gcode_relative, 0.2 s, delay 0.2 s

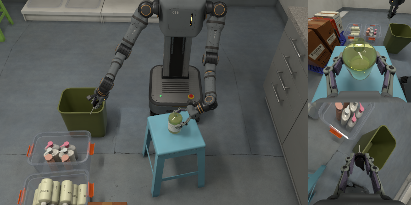R 483 -521 506, -13 -43 -89, -73 -57 38, 27. L 627 -35 540, 24 -87 -43, -96 -27 0, 80. Camera 1706 -129 1844, -68 -2 -73, -3 100 0

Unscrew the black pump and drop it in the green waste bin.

T1 G91 G1 X-31.9 Y-36.8 Z3.0 A-6.1 B0.6 C1.1 S0.1
T2 G91 G1 X0.0 Y0.0 Z0.0 A0.0 B0.0 C0.0 S70.0
